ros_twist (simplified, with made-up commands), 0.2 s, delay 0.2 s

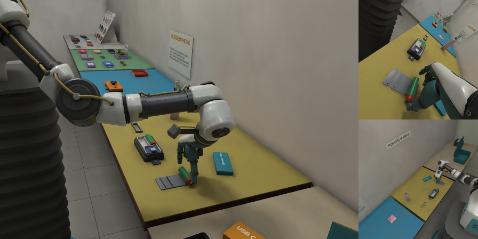R 428 -466 923, 0 0 -100, 14 99 0, 59, tips 15 -3 125, 15 97 126, 6 44 75, -10 40 66, -22 39 60. Base. Camera 5 -1065 1381, 50 78 -39, 85 -52 6

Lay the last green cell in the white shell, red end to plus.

twist: {linear: {x: 0.003, y: 0.001, z: -0.005}, angular: {x: 0.00, y: 0.00, z: 0.00}}
gripper: {position: 0.059}
thumb: {thumb_x: 0.000, thumb_y: 0.000, thumb_z: 0.000}
index: {index_x: 0.000, index_y: 0.000, index_z: 0.000}
middle: {middle_x: 0.000, middle_y: 0.000, middle_z: 0.000}
ring: {ring_x: 0.000, ring_y: 0.000, ring_z: 0.000}
little: {little_x: 0.000, little_y: 0.000, little_z: 0.000}
cmd_vel: {linear: {x: 0.000, y: 0.000}, angular: {z: 0.00}}
